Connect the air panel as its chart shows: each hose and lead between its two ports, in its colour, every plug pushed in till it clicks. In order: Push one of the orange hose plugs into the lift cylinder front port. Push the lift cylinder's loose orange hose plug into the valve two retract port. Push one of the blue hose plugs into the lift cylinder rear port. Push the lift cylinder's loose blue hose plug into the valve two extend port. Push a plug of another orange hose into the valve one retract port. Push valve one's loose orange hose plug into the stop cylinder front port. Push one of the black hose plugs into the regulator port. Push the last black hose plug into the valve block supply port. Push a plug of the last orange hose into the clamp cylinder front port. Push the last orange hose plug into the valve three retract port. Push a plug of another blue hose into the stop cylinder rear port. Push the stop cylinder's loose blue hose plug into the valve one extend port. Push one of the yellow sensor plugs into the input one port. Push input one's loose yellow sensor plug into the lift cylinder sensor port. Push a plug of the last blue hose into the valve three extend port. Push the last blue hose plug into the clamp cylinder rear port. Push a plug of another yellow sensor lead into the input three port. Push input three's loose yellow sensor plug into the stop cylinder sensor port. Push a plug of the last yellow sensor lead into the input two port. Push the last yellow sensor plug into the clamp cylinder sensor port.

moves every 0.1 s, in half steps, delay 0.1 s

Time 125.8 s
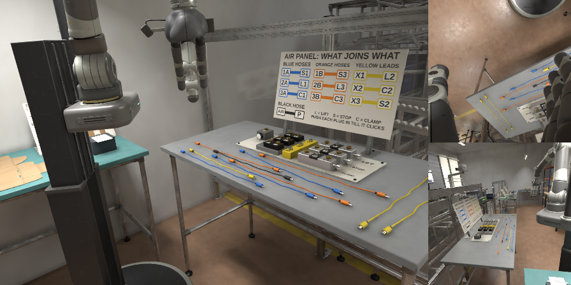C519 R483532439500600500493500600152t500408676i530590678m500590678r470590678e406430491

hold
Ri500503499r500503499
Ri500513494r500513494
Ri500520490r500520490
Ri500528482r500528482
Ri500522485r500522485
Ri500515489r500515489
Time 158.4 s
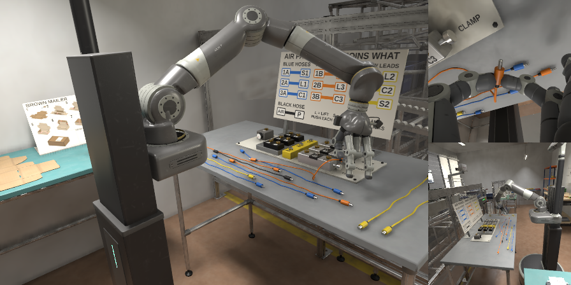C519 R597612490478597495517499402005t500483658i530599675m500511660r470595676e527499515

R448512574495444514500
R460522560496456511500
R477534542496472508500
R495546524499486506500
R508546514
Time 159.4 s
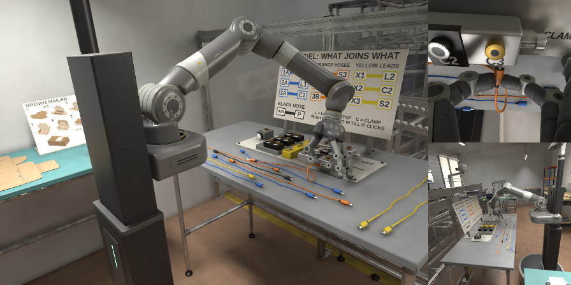C519 R587625510473594480560500420005t500483658i530599675m500511660r470595676e523506528

R509482506510500487500
R512480509511500484500
R514478512512500483500
R516478515514500482500i500498500m500470477
R520482517514500482500
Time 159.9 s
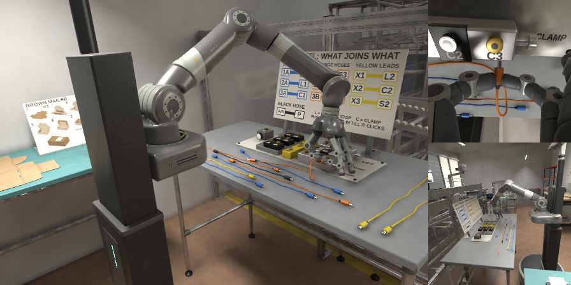C519 R589621511484598488561500420005t500483658i530599675m500512661r470595676e518498527

R518486517512500483500i500498501
R518490517512500483500i500498501
R513494510509500488500
R509492506505502494500
R506482505502504496500
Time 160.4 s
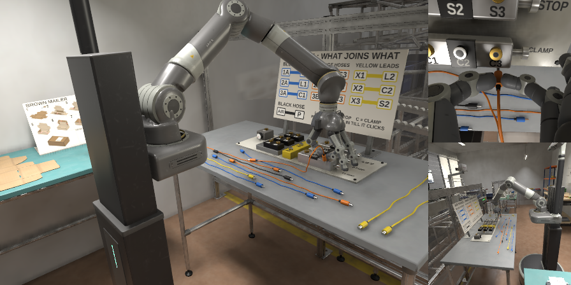C519 R593618514498600499561500421006t500483658i530596676m500512662r470595676e514491524

R506468505502506499500
R510450507500520500500
R516440511498534504500
R523440518498546507500
R531448522497554510500m500469475
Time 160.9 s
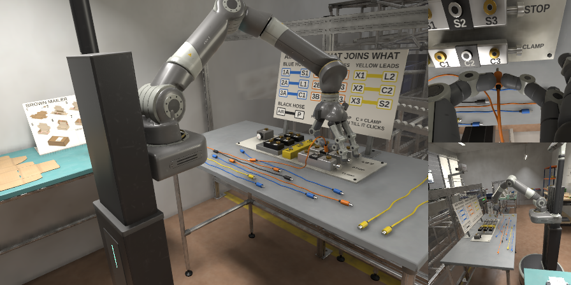C519 R595607516499600499548500412006t500483658i530595676m500512662r470595676e512487524

R538464527497558510500
R544478532497558510500
R549490536500556510500
R551498539502556509500
R554502539503558508500
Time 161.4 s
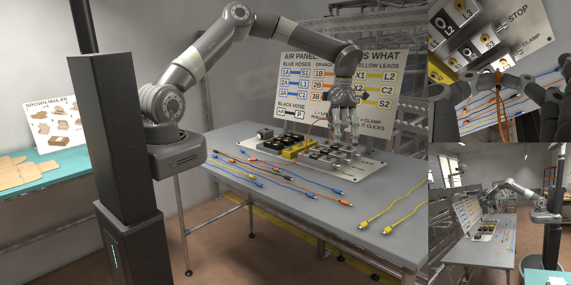C519 R606598524490599500495500400006t500483658i530595676m500512662r470595676e520496523

R553502541504558509500
R553506538506558508500
R551512535506558508500
R544524532506552505500
R538538527505542504500
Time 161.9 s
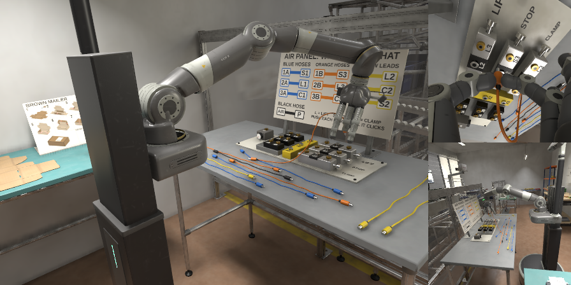C519 R620599535484598510443499418005t500483658i530595676m500512662r470595676e535513516

R524544519505528504500
R514544509503514500500
R506534505
R501520504
R500510500502500499500
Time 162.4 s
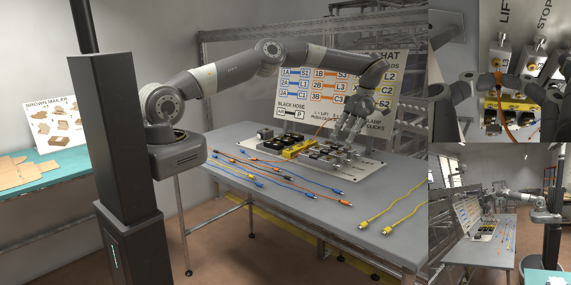C519 R626610539485597516426499433005t500483658i530595676m500512662r470595676e541525513

hold
hold
Rt500518489m500469474
R500500503501500502500
R502506506500500507500
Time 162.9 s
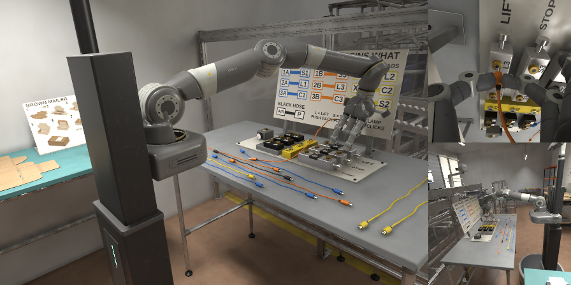C519 R626611539485597517426500433005t500483658i530595676m500512662r470595676e541525513

R504510505501500512500
R503514500
R500512500500500503500
R497510502
R500512500
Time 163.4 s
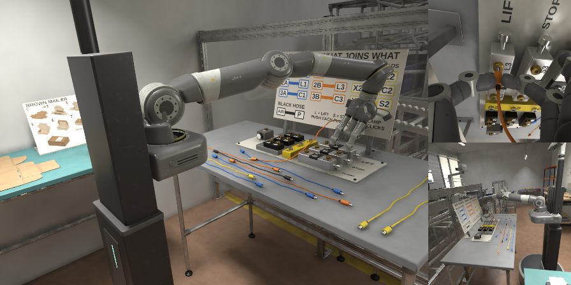C519 R627613540480596517426496433005t500483658i530595676m500512662r470595676e545535508

hold
hold
hold
R500512500
R500520500
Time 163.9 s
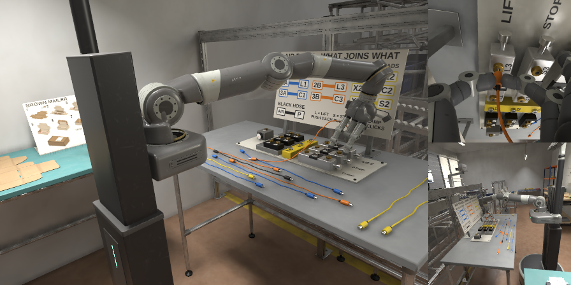C519 R626614540479596517426496433006t500483658i530595676m500512661r470595676e545536507

R500524500
R502524499
R502526499
R500528500t500519487m500470478
R501524502
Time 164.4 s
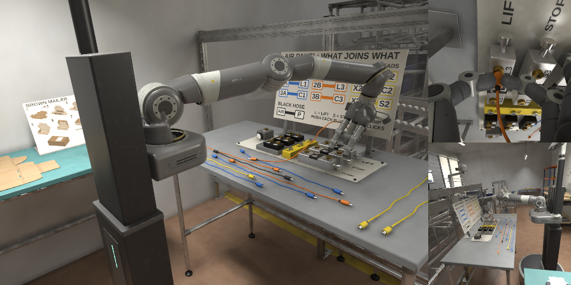C519 R626617540480596517426496433006t500483658i530595676m500512660r470595676e545537507

R500518500
R500510500
R501502502
R501500502
R501500502500500500500
